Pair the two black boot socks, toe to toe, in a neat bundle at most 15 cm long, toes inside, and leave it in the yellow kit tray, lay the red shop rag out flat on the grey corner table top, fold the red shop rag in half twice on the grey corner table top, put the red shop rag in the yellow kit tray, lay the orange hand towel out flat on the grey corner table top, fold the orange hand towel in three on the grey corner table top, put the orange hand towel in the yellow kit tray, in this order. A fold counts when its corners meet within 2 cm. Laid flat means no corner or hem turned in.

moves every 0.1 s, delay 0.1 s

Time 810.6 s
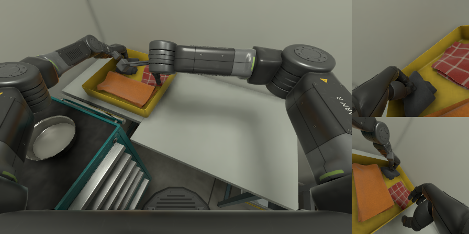C557 R484600363496598521481479596045t515517624i521576625m504576625r488577622l473579609e570557315 L437624414509597521461523411000t514452624i523451625m504451626r487453621l472452609e414563308 E500555

L502498502
hold
hold
hold
L501496498t504479491m501507496l500499500
L501493498t503492496i498505498m500498499r499492502l499493501
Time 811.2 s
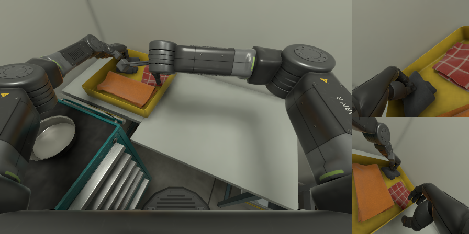C557 R484600362496598521481479596045t515517624i521576625m504576625r488577622l473579609e569557315 L438624415510597522461524411000t514452624i523451625m504451626r487453621l472452609e416565309 E500555

L500488498t502515501i499486501m499480502r499480502l498481502
L501484497t502531501i500473501m499472500r499472501l499473501
L500480497t503527501m500478501r500475500l502475499e494486499
L500479496t500522499i498485499m501488498r501487498e493484499
L496478494500502500500i498492499m501495499r501494498l502493498e491485497
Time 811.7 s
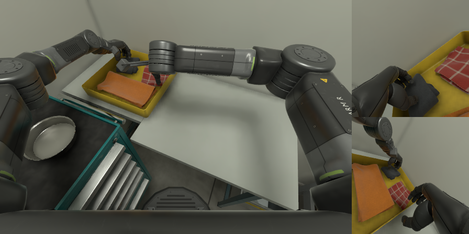C557 R484600362496598521480479596045t515517624i521576625m504576625r488577622l473579609e569558315 L438618415510597522461524411038t516478625i523426626m503424627r486423623l471422610e414561308 E500555

L490478489500505500500r501498499
L479476483500510500500
L471475476500514500500
R501499498 L463475471500517500500
L461475469500518500500
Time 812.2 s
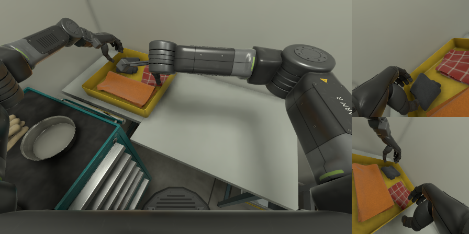C557 R484600362496598520481479596045t515517624i521576625m504576625r488577622l473579609e569557315 L429608408512597521450524417049t515485624i521421626m504421626r487420622l473418609e404555303 E500555

L461475470500519500500
L463476472500518500500
L472481477500514500500
L481487483499510500500
L491493490
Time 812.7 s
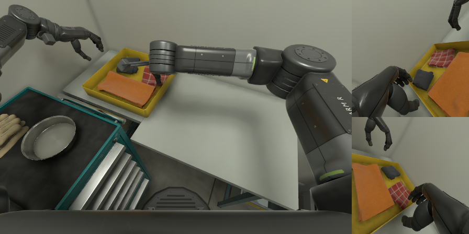C557 R484600362496598521480479596045t515517624i521576625m504576625r488577622l473579609e570558316 L412598395517597517429524434049t515485624i521421626m504421626r487420622l473418609e396554297 E500555

hold
hold
L501498499500500500500
hold
hold
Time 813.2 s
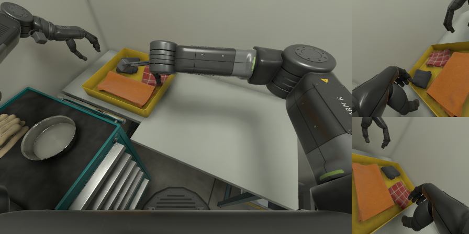C557 R484600362496598520481479596045t515517624i521576625m504576625r488577622l473579609e570558315 L411597394518597516428524435049t515485624i521421626m504421626r487420622l473418609e396554298 E500555

hold
L507503498498497501500t500494501i500505500m500505500r500505500l500506500
L513509499497494503500e495496496
L520515499494490505500t500495500i500505500m500505500r500505500
L525519500492486507500t500494499i500503499m500502499
L529522500491484507500t500499500i500501500m500501500
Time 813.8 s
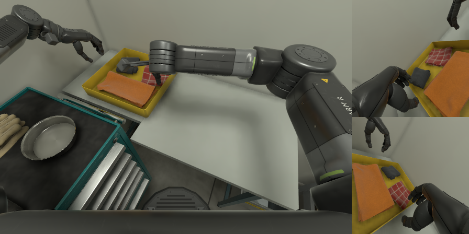C557 R484600362496598520480479596045t515517624i521576625m504576625r488577622l473579609e570557316 L415601394513599512433517428039t515480624i521426626m504426625r487425622l473424609e395553296 E500555

L530523501492485507500t500501500
L526522500493487507500
L521521500494489506500
L514520499
L508519499499497501500
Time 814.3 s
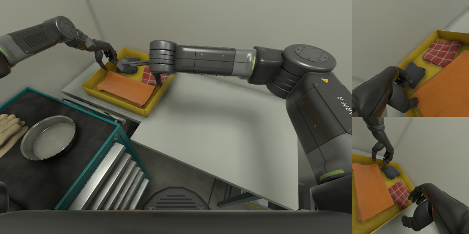C557 R484600362496598520481479596045t515517624i521576625m504576625r488577622l473579609e570557315 L427614395500600500450500413038t515480624i521427626m504427625r487426622l473424609e399550300 E500555

L505517498500499500500
L504516498e505506504
L503512499
L502510499
L501508499
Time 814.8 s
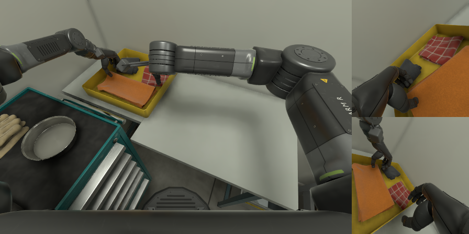C557 R484600362496598521480479596045t515517624i521576625m504576625r488577622l473579609e570558316 L428621395500600500451500413038t515480624i521427626m504427625r487426622l473424609e400552301 E500555

L501506499
L501505499
L502505498
L501506498
L501506499
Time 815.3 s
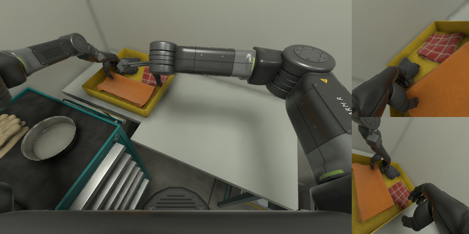C557 R484600362496598520481479596045t515517624i521576625m504576625r488577622l473579609e570558315 L428625395500600500451500413038t515480624i521427626m504427625r487426622l473424609e401555301 E500555

L501505499
L501503499
hold
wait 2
L501499499499500501500
L501499499498500501500
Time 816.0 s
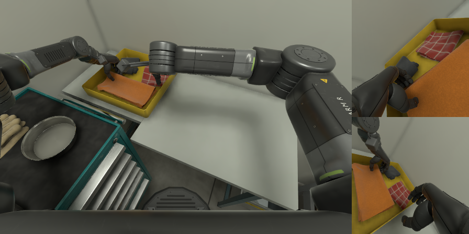C557 R484600362496598521481479596045t515517624i521576625m504576625r488577622l473579609e570558315 L428627395500600500451500413038t515480624i521427626m504427625r487426622l473424609e401556301 E500555

L502500499497500502500
L502500499496500502500
L502500499496500503500
hold
L501499499
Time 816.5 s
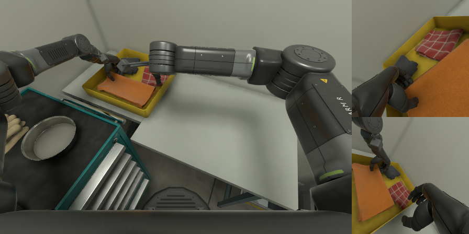C557 R484600362496598521481479596045t515517624i521576625m504576625r488577622l473579609e570558315 L428628395498600495451494413038t515480624i521427626m504427625r487426622l473424609e404556303 E500555

hold
hold
Lt500498500i500503500m500503500r500503500l500503500
L502498500t500495500i500506500m500505500r500505500l500506500
Lm500505500r500505500
L502498500t500496500i500506500m500505500r500505500l500505500
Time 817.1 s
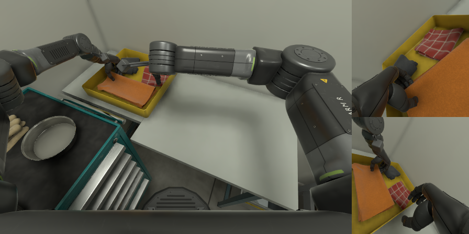C557 R484600362496598521480479596045t515517624i521576625m504576625r488577622l473579609e570558315 L428628395497600494451493413030t515476624i521431626m504431625r488430622l472429609e405556304 E500555

L501499500501500499500t500496500i500506500m500505500r500505500l500505500
L502498500t500496500i500506500m500505500r500505500l500505500
Lt500496500i500506500m500506500r500506500l500505500
L502498500501500500500t500495500i500506500m500506500r500506500l500505500
Lt500495500i500506500m500506500r500506500l500505500
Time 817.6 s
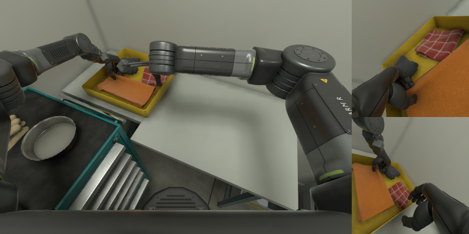C557 R484600362496598521481479596045t515517624i521576625m504576625r488577622l473579609e570558315 L429628395498600495451495413018t515472624i521439626m504438626r488437622l472436609e405557304 E500555

L502498500501500500500t500495500i500507500m500506500r500506500l500505500
Lt500495500i500507500m500506500r500506500l500505500
L501498500501500500500t500494500i500508499m500506500r500506500l500505500
Lt500493499i500510497m500506499r500506500l500505500
L501498500501500499500t500492499m500506499r500506500l500505500
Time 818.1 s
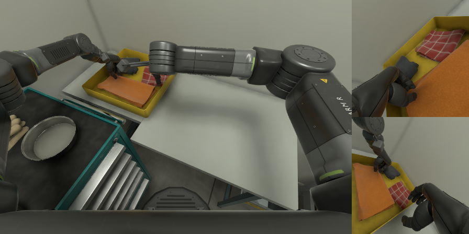C557 R484600362496598521481479596045t515517624i521576625m504576625r488577622l473579609e570558315 L429628396498600496451496413005t515467625i521447626m504447626r487447622l472444609e405557304 E500555

L502498499t500495499i500504499m500501499r500505499l500506500
Lt501489497i499506498m500502499l501505500
Lt501483495i499510497m501504498
Lt502481494i498512496m501506498r500501500
hold
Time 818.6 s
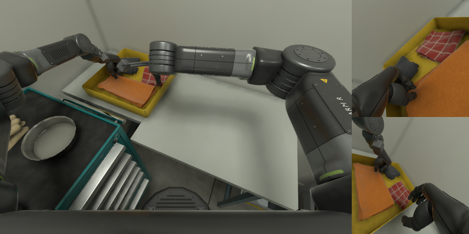C557 R484600362496598521481479596045t515517624i521576625m504576625r488577622l473579609e570558316 L429628396499600497451497413003t515466625i522449626m504448626r487452621l473451609e405557304 E500555

Lm500506497
Lt502481494
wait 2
L501498500
L502498502
L502498503
L502498503
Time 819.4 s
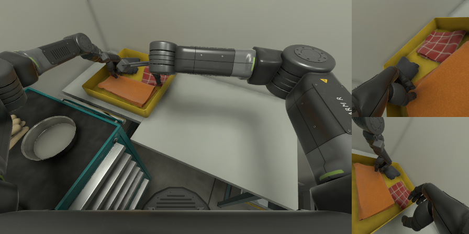C557 R484600362496598521481479596045t515517624i521576625m504576625r488577622l473579609e570558316 L429627397499600497451497413002t514466625i520449626m503449626r487453621l473451609e406557304 E500555

L502497503
L502497502
L502498502
L502498502
L502498501
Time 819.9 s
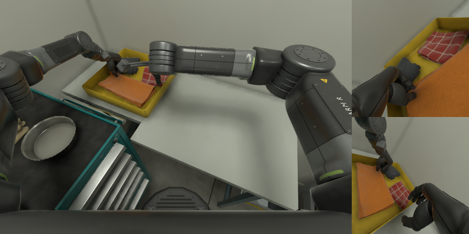C557 R484600362496598521481479596045t515517624i521576625m504576625r488577622l473579609e570558315 L430627399499600497451497413002t514466625i520449626m503449626r487453621l473451609e408558305 E500555

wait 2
L501498499
L500497498t502486495i500506497m501501498r500496501l499496501
L500496498t501498498i501492501m500492499r499486501l498487501
Lt501506499i501486500m501489500r499483500l499482500
L500497498t501509500i500485500m500485500r501488500l500484500
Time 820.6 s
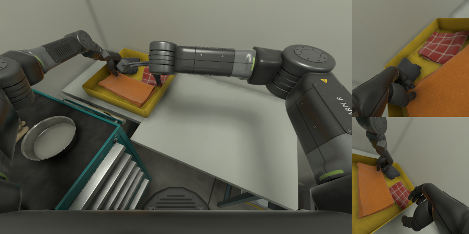C557 R484600362496598521481479596045t515517624i521576625m504576625r488577622l473579609e570558315 L430626399499600497451497413006t515465624i521444626m504444625r487445622l471443610e409558306 E500555

L500497497t500510500i500488499r501492499l501491499
L500496497t500504500i500496499m500495500r501495500
L500496497
L500496498l500499500
hold
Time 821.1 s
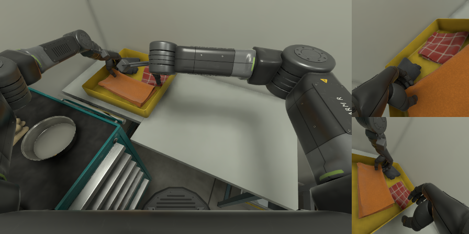C557 R484600362496598521480479596045t515517624i521576625m504576625r488577622l473579609e570558315 L429626398499600497451497413027t515474624i521432625m504433625r488433622l472431609e407557305 E500555

L501497498
hold
hold
hold
L501497499t500503500i500497500m500497500r500496500l500496500
L501494499t500507500i500493500m500493500r500492500l500493500
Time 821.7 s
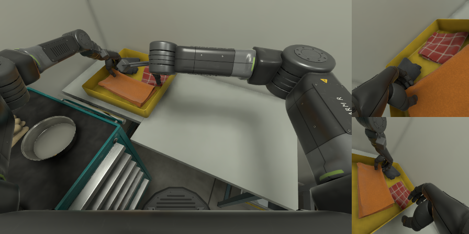C557 R484600362496598521481479596045t515517624i521576625m504576625r488577622l473579609e570558315 L429625398499600497451497413027t515474624i521432625m504433625r488432622l472430609e407557305 E500555

L501490499i500494500
L501487498r500496500
L501485498
L501484498
L500483499
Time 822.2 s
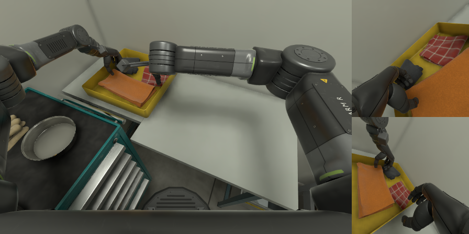C557 R484600362496598521481479596045t515517624i521576625m504576625r488577622l473579609e570558315 L429621398499600497451497413040t515481624i521426625m504426625r488425622l472424609e406555304 E500555

L499483498501501500500e498490500
L494482497503504498500
L488480496505507497500
L481478495507510494500
L476477493509512493500
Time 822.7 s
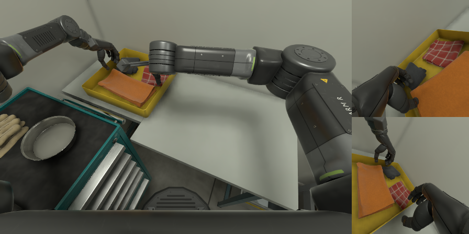C557 R484600362496598520481479596045t515517624i521576625m504576625r488577622l473579609e570558315 L426612398501600501445502416040t515481624i521426625m504426625r488425622l472423609e403551302 E500555

L473476493510513492500
L475478493509513493500
L481482495507511495500
L488488496505507496500
L495493497502504498500
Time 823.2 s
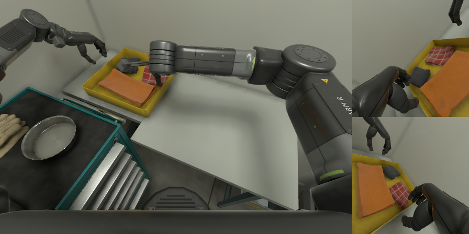C557 R484600362496598521481479596045t515517624i521576625m504576625r488577622l473579609e570558316 L415603396513598514431519430040t515481624i521426625m504426625r488425622l472423609e396555298 E500555

L499497498
hold
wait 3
L501498498
R500499499 L500498497 B500500499
R498499498500499500500 L497498496500499500500 B501500497
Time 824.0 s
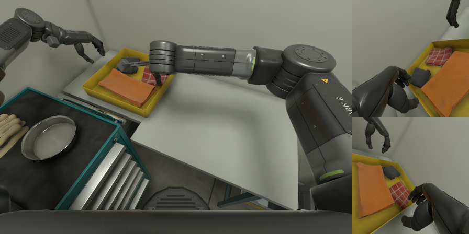C557 R484600362496598520481479596045t515517624i521576625m504576625r488577622l473579609e570558315 L414602396515598514430521432040t515481624i521426625m504426625r488425622l472423609e396555298 E500555

R495499497 L494498494500498500500 B501500494
R493499496500498500500 L491499492 B502501492
R491499495500497500500 L489499489500498500500 B502501489
R489498494500497500500 L486499486500497500500 B503501487
R488499493500497501500 L484499484500496500500e482496484 B503501485
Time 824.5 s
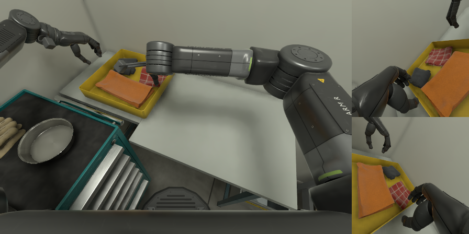C557 R481600361496598520478479595045t515517624i521576625m504576625r488577622l473579609e568558316 L411602393515598515432521430040t515481624i521426625m504426625r488425622l472423609e393555295 E500555

R487498492500497501500 L483498483500496501500 B504501484
R485499492500496500500 L481498481500496500500 B504501482
R484499491500495500500 L479498479500496500500 B504501480
R483499490500495500500 L477499477500496500500 B504501479
R481499488500495500500 L477498476500495500500 B505501478
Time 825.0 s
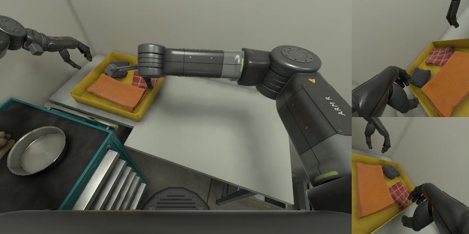C557 R474600358495598520473480594045t515517624i521576625m504576625r488577622l473579609e563558316 L402603385514598516436521426040t515481624i521426625m504426625r488425622l472423609e384554285 E500555

R480499488500495500500 L476498475500495500500 B505501477
R480499487500495500500e483497501 L476499474500495500500 B505502476
R481498487500495501500 L476499473500495500500e484497471 B505502475
R480498486501495501500 L476498472500495500500 B505502475
R481498486501495500500 L477497472500495500500 B505501476
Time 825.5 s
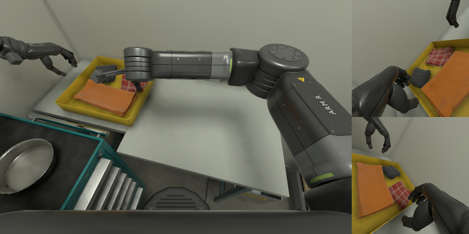C557 R464600353493598519465480591045t515517624i521576625m504576625r488577622l473579609e557557316 L390602374512598517443521421040t515481624i521426625m504426625r488425622l472423609e375553272 E500555

R481501485500494500500 L479499471500495500500 B505501476
R482499486500494500500 L479499471500495500500 B505501476
R482498486500495501500 L480498472500495500500 B505501477
R483498486500495500500 L480499473500495500500 B505501478
R484499486500495500500 L482498474500495500500 B504502479
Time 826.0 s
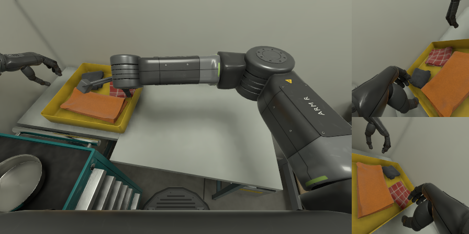C557 R455601347491598519457479588045t515517624i521576625m504576625r488577622l473579609e551559316 L379603361511598518450521416040t515481624i521426625m504426625r488425622l472423609e369553257 E500555

R486499487500496500500 L484498475500496500500 B504502480
R487499487500496500500 L486498477500496500500 B504501482
R489498489500497500500 L487498479500496500500 B504501484
R491498490500497501500 L490498482 B503501485
R492498491500497501500 L491498483500498500500 B502501487
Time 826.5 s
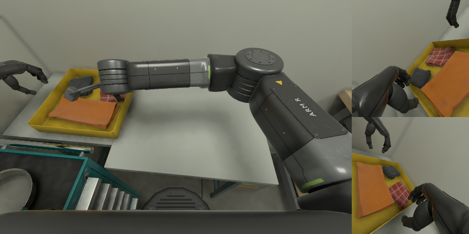C557 R448601341490598518451480585045t515517624i521576625m504576625r488577622l473579609e546559316 L371603351509598519456521413040t515481624i521426625m504426625r488425622l472423609e367553246 E500555

R493499492 L493499486500498500500 B502500490
R495499493500498500500 L495499488500498500500 B502500493
R497499495 L497499492 B501500495
B500500497
R500499498 L500498497
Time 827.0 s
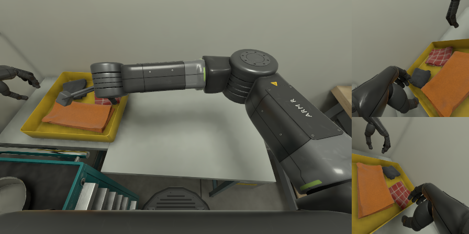C557 R444601338489598517448479583045t515517624i521576625m504576625r488577622l473579609e543559315 L367603344509598519459521411040t515481624i521426625m504426625r488425622l472423609e366553240 E500555

hold
hold
hold
R501500500500498500500t500502500i500498500m500498500r500497500l500497500 L501499500500502501500t500497500i500502500m500503500r500503500l501503500
R501500501500496499500t500507500i500492500m500493500r500492500l500494500 L501499501500505503500t500494500i500504500m500505500r500505500l501505500
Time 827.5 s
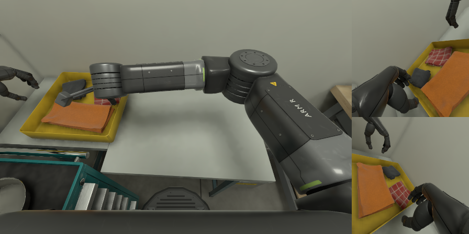C557 R444601338489598517448479583045t515517624i521576625m504576625r488576622l473579609e543560315 L367603344509598519459521411040t515481624i521426625m504426625r488425622l472424609e366553239 E500555

R501502503501492497500t500508500m500492500r500495500 L501500502499510505500i500504500m500505500r500505500l500505500
R501502504501489496500t500506500i500498500m500499500r500496500l500495500 L500501503499514507500t500496500i500504500m500505500r500505500l500505500
R501504505501486496500t500499500i500498500m500499500r500497500l500498500 L500502504499517509500t500496500i500504500m500505500r500505500l500504500
R501504506501485496500t500503500i500496500m500496500r500495500l500495500 L500502505499518510500i500504500m500503500
R501504506502485496500m500495500 L501502505498519510500i500501500
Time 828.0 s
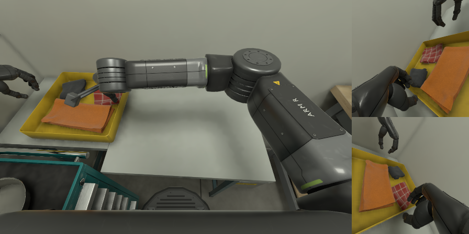C557 R444602340491598517434482573032t515523624i521569625m504570625r488569622l473572609e545559315 L366604345502599517440515421026t515474624i521432625m504434626r488433622l473431609e367553245 E500555

R501503505502486496500m500496500 L501502504498518509500t500493498i500503499m500502499
R501504505501485496500i500498500m500499500 L500502504498518510500t500499500i500500501m500501500
R501504505501485495500t501510498i500494499m500497499 L500502504499518510500t500496499i500502500m500502499
R501504505501485495500t500501500i500499500m500499500 L500502504499519510500t501493498i500505499m500502499
R500503504502486496500t500507499i500497499m500498500e497494500 L500503503499518509500t500502501i500501500m500499500
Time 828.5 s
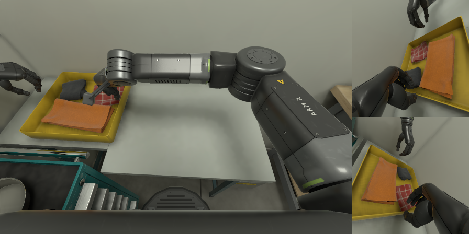C557 R444605343495598517416487552017t516532623i521562625m504564625r488566622l472568609e547558316 L365606348490598515416500446016t515467623i521436625m504436625r488434622l473432609e369553257 E500555

R500504505501485496500t499497501i500503500m500501500 L500503503498518509500
R500504505501485496500m500501500 L500502503498518510500
R501504505501485495500i500503501 L500502504498519510500i500499500
R501504504502485495500 L500502504499519510500
R501503504502485496500 L500502503499518510500
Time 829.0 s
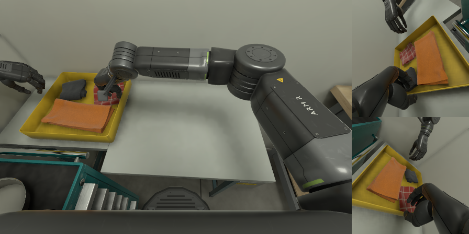C557 R444607345498598518406492532021t515529624i521565625m504565625r488566622l472568609e546557316 L364608350481597517405487471021t515471625i521435625m504435625r488434622l473432609e372554264 E500555

R501504505501485496500 L500502503499518510500e507496518
R501503505501486496500 L500502503498517509500
R501503504501487496500 L500502503498516508500
R500502502501490497500 L500501502499513507500
R501502501501493498500 L501501500499509505500
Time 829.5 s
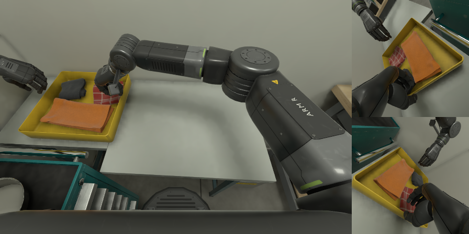C557 R444609348500598520400498509022t515529624i521565626m504565625r488565622l472568609e543558315 L364609352473594521404472499022t515471625i521435625m504435625r488434622l473432609e375551272 E500555

R501500500
L501499499500502501500
R501499499500499500500 L501498499
hold
R501499499500500500500
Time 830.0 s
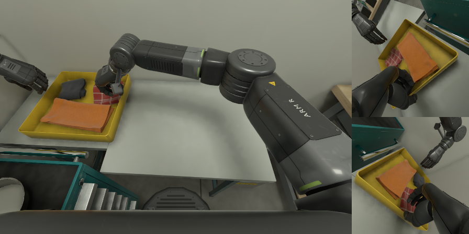C557 R444609348501598521400500504022t515529624i521565626m504565625r488565622l472568609e542559314 L363609352471593522405469505022t515471625i521435625m504435625r488434622l473432609e376551273 E500555

hold
hold
R501500498 L501500498
R501502499 L501502498
R501506499 L501506498
R501509499e497502498 L502509499
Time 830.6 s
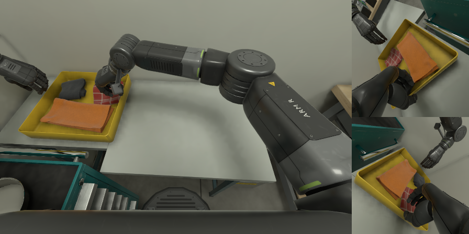C557 R444610348501598521400500505022t515529624i521565626m504565625r488565622l472568609e542560314 L363610352471593522405469505022t515471625i521435625m504435625r488434622l473432609e376552273 E500555

R502511498 L502511499
R502512498 L502511499
R502513498 L501512498
R501512499 L501511499
R501512499 L501512499
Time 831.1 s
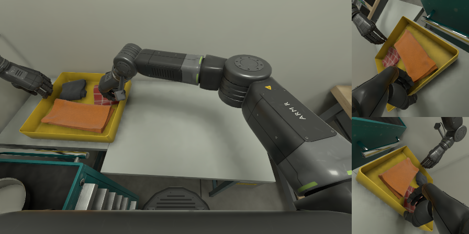C557 R444616348501598521400500505022t515529624i521565626m504565625r488565622l472568609e542563314 L364616352471593522405469505022t515471625i521435625m504435625r488434622l473432609e376554274 E500555

R501512498 L501511499
R501511498 L501511498
R501510498 L502510498
R501509498 L502508498
R501506499 L502505499
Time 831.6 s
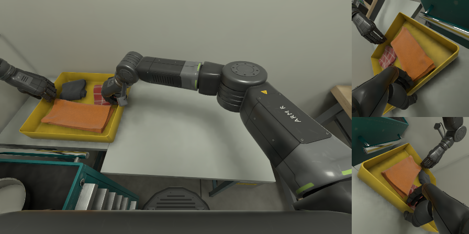C557 R444622348501598521400500505022t515529624i521565626m504565625r488565622l472568609e541566313 L363622352471593522405469505022t515471625i521435625m504435625r488434622l473432609e377556274 E500555

hold
L501499499
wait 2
Rt500505500i500494500m500496500r500494500l500496500 Lt500494500i500505500m500504500r500505500l500505500
hold
Ri500494499m500496500r500494500l500495500 Lt500494500i500505500m500505500r500506500l500505500
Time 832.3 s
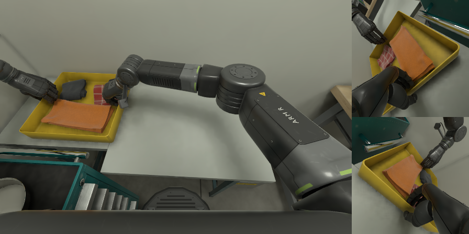C557 R444624348501598521400500505020t515530624i521564626m504564625r488564622l472567609e541567313 L364624352471593522405469505020t515471625i521436625m504435625r488435622l472433609e377557274 E500555

Rt500504500i500494499m500496500r500494500l500496500 Lt500495500i500505500m500505500r500506500l500505500
Rt500504500i500495500m500496500r500494500l500496500 Lt500495500i500505500m500505500r500506500l500505500
Rm500496500r500494500l500496500 Lt500495500i500505500m500505500r500506500l500505500
Rt500504500i500496500m500496500r500495499l500496500 Lt500495500i500506500m500505500r500506500l500505500
Rt500499500i500495500m500496500l500496500 Lt500500499i500506500m500505500l500505500
